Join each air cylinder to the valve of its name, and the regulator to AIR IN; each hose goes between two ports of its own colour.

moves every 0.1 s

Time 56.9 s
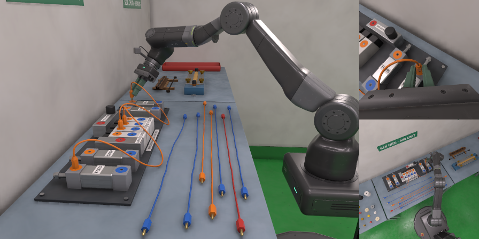C521 R450577540447576462442500582014e548503503

R501507499
R501504499
hold
hold
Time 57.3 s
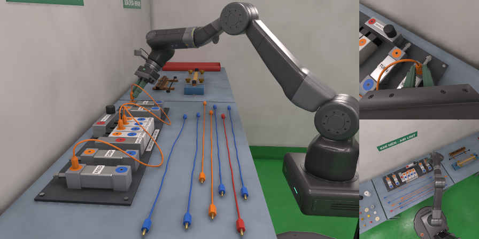C521 R450579540446575462442500582014e548503503

R500507499501500499500
R500512498501500498500
R500516498501500497500
R500517498502500497500
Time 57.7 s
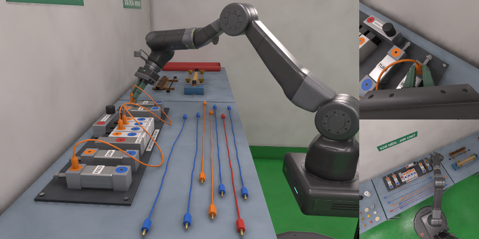C521 R450580540447576463442500582014e547504503

R500520498
R500523498501500496500
R500520498501500496500
hold
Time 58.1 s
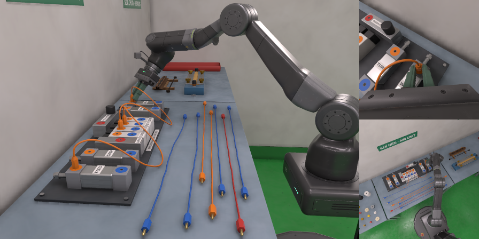C521 R450582540446576464442499582014e547504503

hold
R500518498
R500513498500500497500
R500507498500500498500
R501502499500500499500
R501498499499500499500
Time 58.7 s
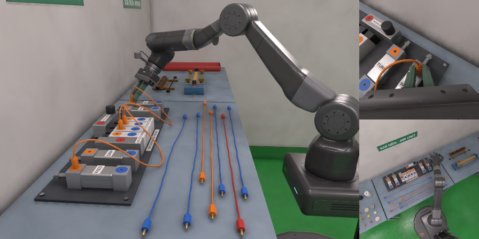C521 R450582540446576463443499582014e547504503

R501497499
R501497499500500500500
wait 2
R501497499500500501510
hold
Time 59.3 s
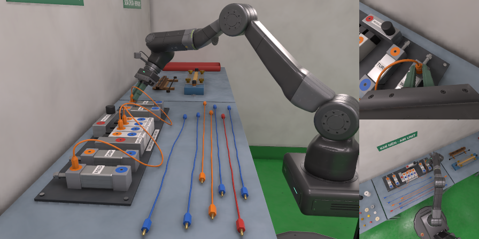C521 R450582540447576462442500582014e547504503

hold
hold
hold
R501500499
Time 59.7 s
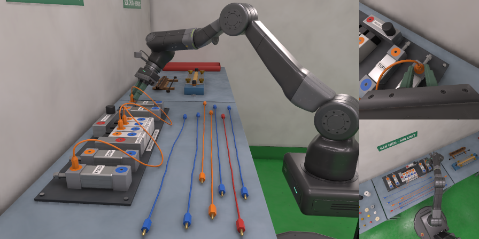C521 R450581540447576462443500582024e547504503

R502496499
R504490501
R507480504502499499500
R510469506506497497500
